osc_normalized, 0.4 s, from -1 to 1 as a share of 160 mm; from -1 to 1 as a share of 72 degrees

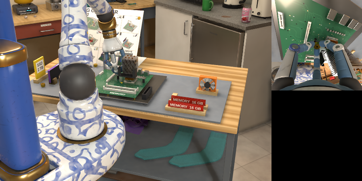R 467 245 76, 4 -18 -98, 18 -97 19, 14, tips 0 -15 146, 14 8 146, -12 8 146. Base. Camera -520 -762 638, 67 61 -43, 67 -74 -2

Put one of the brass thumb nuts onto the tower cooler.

[-0.001, -0.002, -0.015, 0.000, 0.000, 0.000, 0.78, 0.000, -0.044, 0.021, 0.075, 0.046, 0.037, -0.074, 0.040, 0.035, 0.000, 0.000, 0.000]
